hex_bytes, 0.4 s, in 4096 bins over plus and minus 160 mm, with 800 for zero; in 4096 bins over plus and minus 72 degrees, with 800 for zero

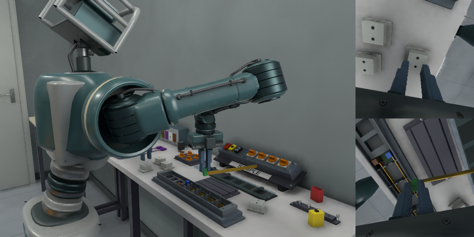R 88 336 892, 0 100 0, 94 0 34, 11. L -139 377 1130, 1 100 1, -78 1 -62, 22. Base. Camera 1288, 0 18 98, 100 1 0

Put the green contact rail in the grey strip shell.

8767698037FC7FC9D3FFF800800800800800800CD4800800800
